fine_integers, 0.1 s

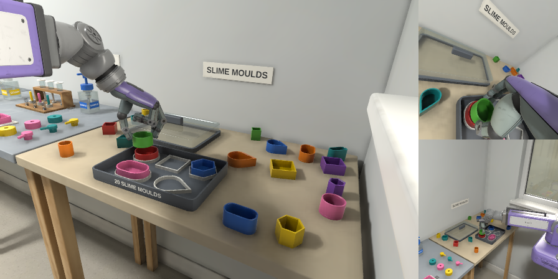R 613 97 72, -1 0 -100, 80 -60 0, 45, tips 15 15 122, 24 74 123, 6 75 123, -8 29 71, -17 31 62. Base. Camera 183 -323 293, 82 44 -37, 49 -87 3
61313,9681,7208,-28067,-14050,78,4466,1545,1514,12238,2398,7443,12345,625,7516,12317,-805,2934,7054,-1654,3093,6200,0,0,0

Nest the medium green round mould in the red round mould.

61549,9056,6286,-28041,-14215,7,2930,1544,2119,12134,2332,7080,12287,622,7245,12212,-809,2926,6765,-1637,3113,6242,-1,0,-1
